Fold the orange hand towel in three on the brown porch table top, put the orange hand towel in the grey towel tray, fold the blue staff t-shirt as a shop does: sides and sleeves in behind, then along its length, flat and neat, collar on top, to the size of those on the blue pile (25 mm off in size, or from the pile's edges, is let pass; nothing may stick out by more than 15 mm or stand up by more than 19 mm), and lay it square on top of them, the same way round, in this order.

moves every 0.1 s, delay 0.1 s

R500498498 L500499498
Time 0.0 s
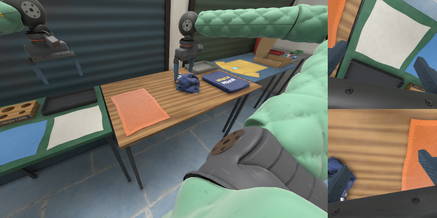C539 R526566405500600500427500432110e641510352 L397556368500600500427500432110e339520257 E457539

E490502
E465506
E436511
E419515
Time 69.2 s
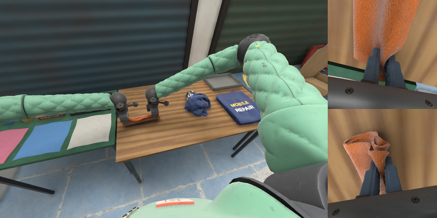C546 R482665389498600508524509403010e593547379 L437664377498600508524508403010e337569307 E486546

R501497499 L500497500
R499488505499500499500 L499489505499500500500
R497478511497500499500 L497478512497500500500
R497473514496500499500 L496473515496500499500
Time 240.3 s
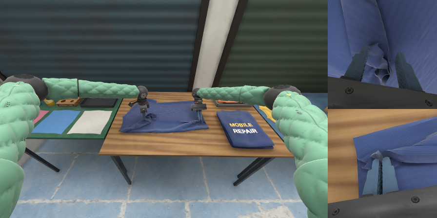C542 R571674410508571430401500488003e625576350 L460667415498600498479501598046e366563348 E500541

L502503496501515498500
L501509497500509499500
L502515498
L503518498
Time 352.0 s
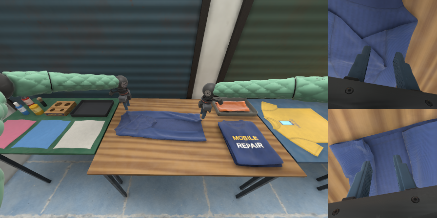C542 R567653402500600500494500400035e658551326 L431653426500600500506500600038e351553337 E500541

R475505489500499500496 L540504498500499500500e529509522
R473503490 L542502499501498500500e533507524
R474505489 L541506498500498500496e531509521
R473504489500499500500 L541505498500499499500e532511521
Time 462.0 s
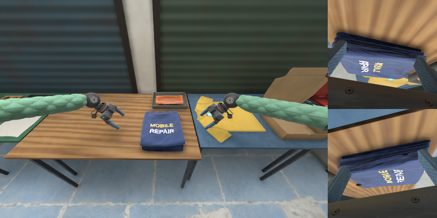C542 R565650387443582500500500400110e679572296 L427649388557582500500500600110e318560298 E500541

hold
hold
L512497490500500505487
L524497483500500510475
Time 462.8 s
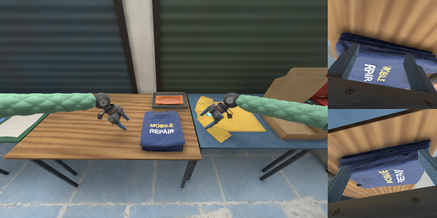C542 R565650387443582500500500400110e679572296 L440649379542591501499500600073e322556305 E500541

L526498482500499512500
L526498482500499511490
L523502482499500511500e528490535
L520506482499500511490
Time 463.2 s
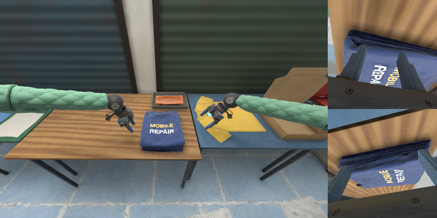C542 R565650387443582500500500400110e679572296 L453650371523597501498500600050e333549321 E500541

L520508483500500511500
L519508483500500511490
L519508483500500512500
L517507484500500511500
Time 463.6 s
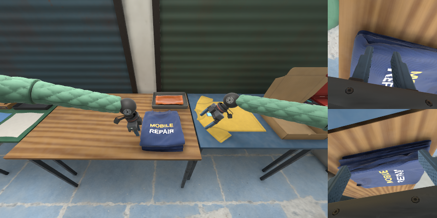C542 R565650387443582500500500400110e679571296 L460653364508600501498500600030e343548331 E500541

L510504489500500506500
hold
hold
hold
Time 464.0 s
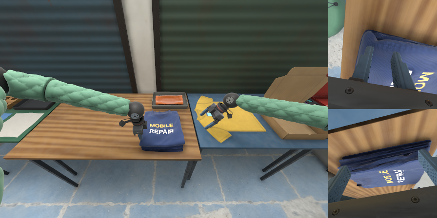C542 R565650387443582500500500400110e678571295 L464655361500600501498499600030e351547338 E500541

hold
hold
L500500500
L500500500
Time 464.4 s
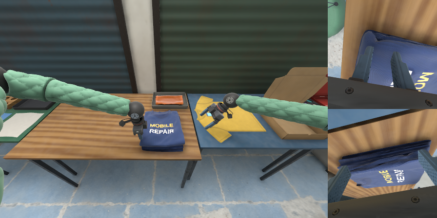C542 R565650387443582500500500400110e679571296 L464655361500600501498499600030e351547339 E500541

hold
hold
L498506499e504502504
L499512498
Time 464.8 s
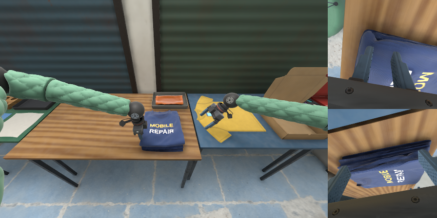C542 R565650387443582500500500400110e679571296 L464656361500600501498499600030e352547339 E500541

L499515498
L499515499
L499514499500500500500
L499514498
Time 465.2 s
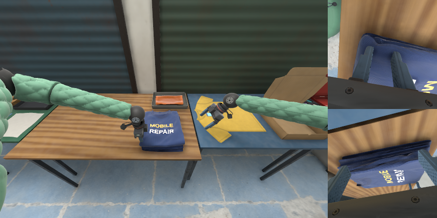C542 R565650387443582500500500400110e679572296 L464664361500600500498500600030e353551340 E500541

L499510498
L499505499
L499504499
L499504499
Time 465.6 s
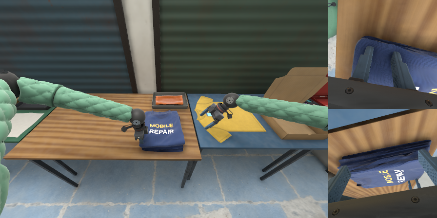C542 R565650387443582500500500400110e679572296 L464667361500600500498500600030e354554341 E500541

L499504499
L499503499
L499502499
hold
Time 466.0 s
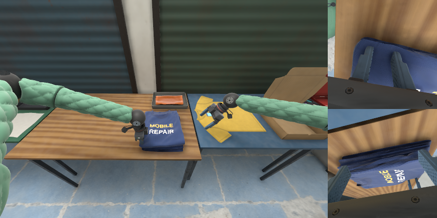C542 R565650387443582500500500400110e679572296 L464669361500600500498500600030e354555341 E500541

hold
L500500499
L501500499
L502500499
L502500499
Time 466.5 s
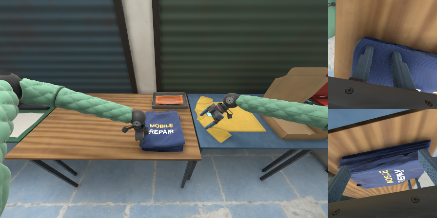C542 R565650387443582500500500400110e679572296 L464669361500600500498500600030e354555341 E500541

L502500499
hold
L500501499
L500501499
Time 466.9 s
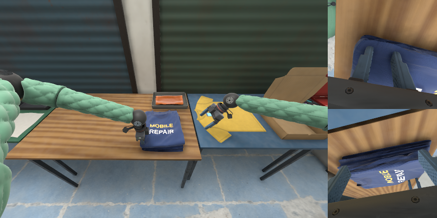C542 R565650387443582500500500400110e678572296 L465669361500600500498500600030e355555342 E500541

L500501499
L499502499
Le506499504
hold
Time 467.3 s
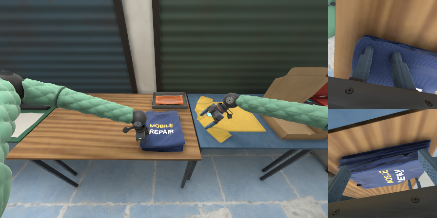C542 R565650387443582500500500400110e679572296 L465669361500600500498500600030e356555342 E500541

hold
hold
hold
L500494499
L500487499
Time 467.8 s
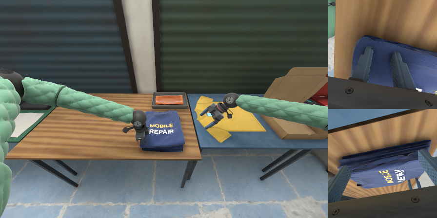C542 R565650387443582500500500400110e679572296 L465669361500600500498500600030e355554342 E500541

L499484499
L499483500
L498483506
L498484513
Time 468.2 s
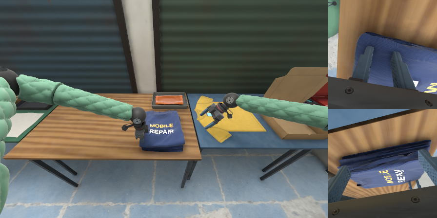C542 R565650387443582500500500400110e679571296 L465662361500600500498500600030e354550341 E500541

L497485516
L497486515
L498491509
hold
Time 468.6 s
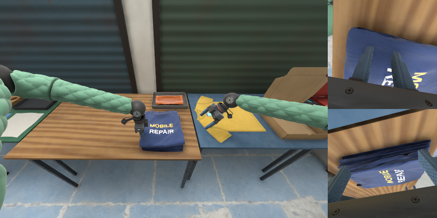C542 R565650387443582500500500400110e679571296 L465657368500600500498500600030e353548340 E500541

L499498499
hold
L499499499
hold
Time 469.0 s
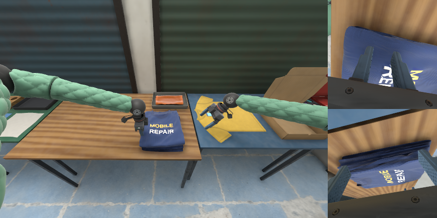C542 R565650387443582500500500400110e679571296 L464656368500600500498500600030e353547340 E500541

L498500499
hold
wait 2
R484498491500500494487 L499499504500500500503
R468497483500499487473 L498499510500500500507
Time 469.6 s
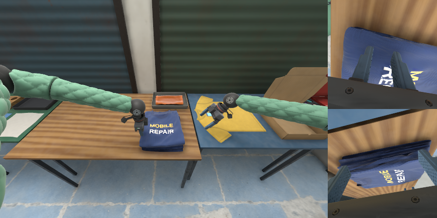C542 R565650387443582500500500400110e679571296 L464656368500600500498500600030e353547340 E500541

R462496480500499484500 L497499512e507501505
R463496481501499484466 L497499512500500500503e506499505
R464497480501499485500 L499499512e508501506
R464498479500499485493e469493543 L499499512500500500503e507503505
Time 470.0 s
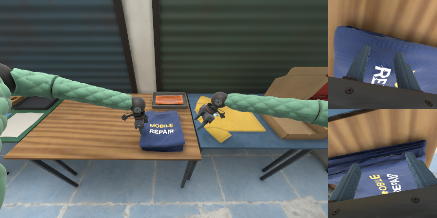C542 R548649378464593500501500400070e669568312 L464656374500600500498500600040e355546341 E500541

R472503482500500486500e470495539 L499500511e504504504
R477508483500500488494e471499535 L499500510501500500504e507503506
R480513484500499489500 L500501509
R480512484500499489493 L500501509500500500503
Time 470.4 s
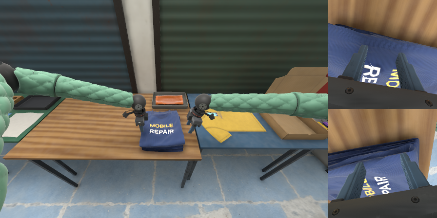C542 R537652370483599500502500400057e658566326 L464657379499600500498500600047e357546342 E500541

R480512484500500488500 L500501509
R481512485500500489500 L499501509
R488506491501500493500 L499500505
hold
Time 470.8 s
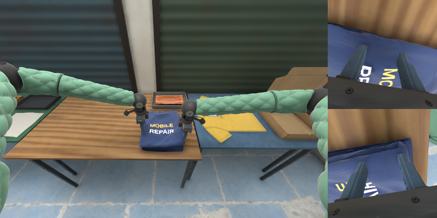C542 R529657364499600500502500400050e647567336 L464658384500600500498500600050e358547343 E500541

R501499498500500500500
hold
hold
hold
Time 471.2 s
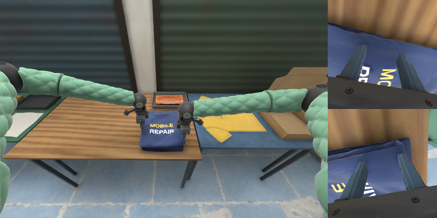C542 R529658364500600500502500400050e647567337 L464658384500600500498500600050e358547343 E500541

R499499500
R499499500 L501499499
L501498499
hold
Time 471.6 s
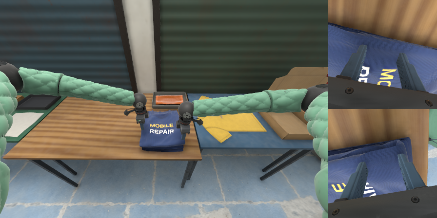C542 R528658364500600500502500400050e647568337 L464658384500600500498500600050e358547343 E500541

hold
hold
R500507499 L500507499
R500516499 L500516499
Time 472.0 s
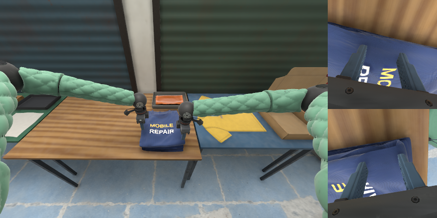C542 R528658364500600500502500400050e646568337 L464658384500600500498500600050e358547343 E500541

R500519499 L500519499
R500518499e494510503 L500518499e507511505
R500512499e495506503 L500512499
R500507499 L500506499
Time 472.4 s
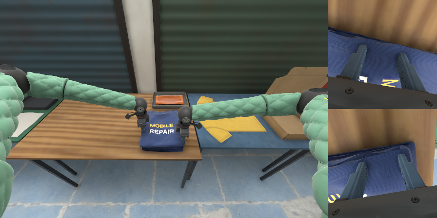C542 R528667364500600500502500400050e645572337 L464667384500600500498500600050e360552344 E500541

R500505498 L500504498
R499504499 L500504499
R498503499
R497501499 L502501499
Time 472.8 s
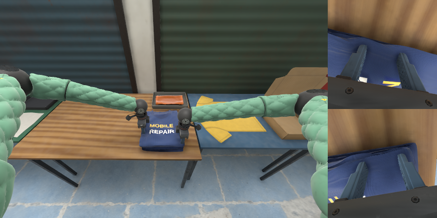C542 R528669365500600500502500400050e645573338 L464669384500600500498500600050e360553345 E500541

R496501499 L503500499
R495501499 L503500499
R495501499 L503500499
R495501499 L503500499
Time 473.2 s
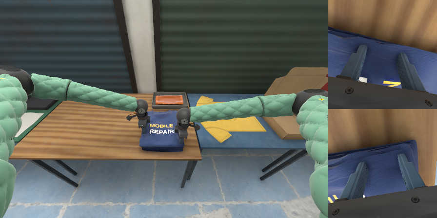C542 R526669365500600500502500400050e643574339 L465669384499600500498500600050e361554346 E500541

R496501499
L502501499
hold
R499502499 L501501498
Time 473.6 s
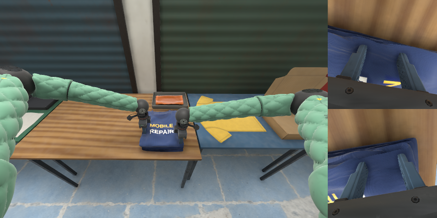C542 R526669365500600500502500400050e642574340 L466669384499600500498500600050e362554346 E500541

hold
hold
R498492499 L500491499500500499500
R498482499 L501481499
R499476498 L501476498e499490499
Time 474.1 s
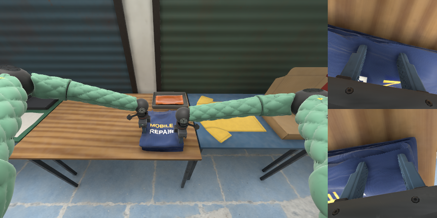C542 R525666364500600500502500400050e643572339 L466665384500600500498500600050e360552345 E500541

R500476501 L500476501e501489500
R501483516 L498482516e505493503
R502493532e492494507 L497493530
R502497540e488497509 L497497539
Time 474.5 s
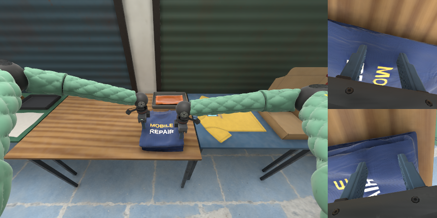C542 R526659372500600500502500400050e643568341 L465658391500600500498500600050e361548346 E500541

R501497541e489497509 L496498540
R501496540 L496496539
R502496536 L497497535
R501505521 L498505520
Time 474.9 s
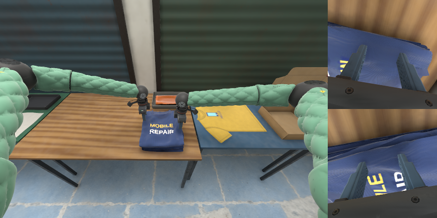C542 R527658389500600500502500400050e639567342 L464658408500600499498501600050e365549348 E500541

R500514506 L499514505
R500519499 L500519499e509514506
R500518499e492513504 L500517499e510512508
R500513499e492508504 L500512499
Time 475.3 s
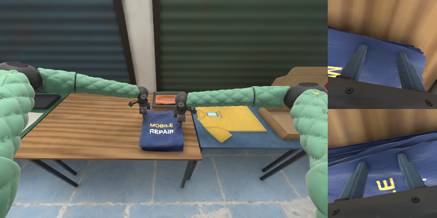C542 R527665391500600500502500400050e637570343 L464665410500600500498500600050e367552349 E500541

R500506499 L500507499
R500506498 L500506498
R500505499 L500503499
R499503498 L501502499
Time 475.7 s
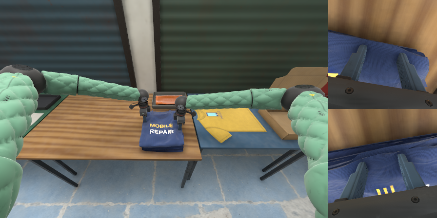C542 R527669391500600500502500400050e637572344 L464669410500600500498500600050e368555350 E500541

R498501498 L502501499
R498501498 L502500499
R497502498 L502500499
R497501498 L502500499
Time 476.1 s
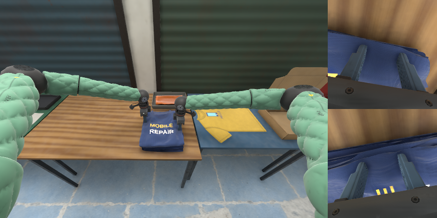C542 R526669391500600500502500400050e636572344 L464669410500600500498500600050e369555350 E500541

R497501498 L502500499
R497502498 L502500499
hold
L501501499
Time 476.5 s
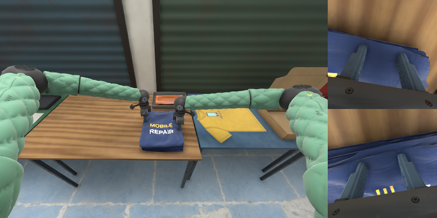C542 R526669391500600500502500400050e636573344 L465669410500600500498500600050e369555351 E500541

R499502498
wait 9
R498493498 L501491499
R498483498 L501481498
R499477498 L501476498
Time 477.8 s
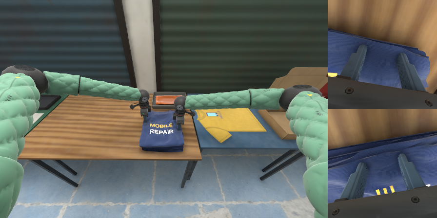C542 R525668391500600500502500400050e636572344 L465668410500600500498500600050e369555350 E500541

R500475500e499489502 L500475495e501491500
R500483509 L500484480e497493498
R499492518 L499492466e492497495
R498497523 L499498459e491501494
